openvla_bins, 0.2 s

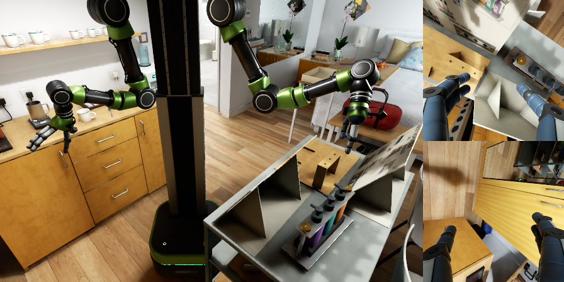R -643 30 988, -44 90 2, -29 -12 -95, 126, tips 0 -75 146, 12 74 147, -12 74 147. L 480 4 875, 0 85 52, -36 49 -79, 80, tips 0 49 146, 12 -48 146, -12 -48 147. Base. Camera 744, 0 -85 -53

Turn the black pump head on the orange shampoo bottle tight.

128 128 128 128 128 128 255 128 128 128 128 128 128 128 128 128 142 110 161 128 100 111 162 128 128 128 128 128 128 128 128 128 128 128 128
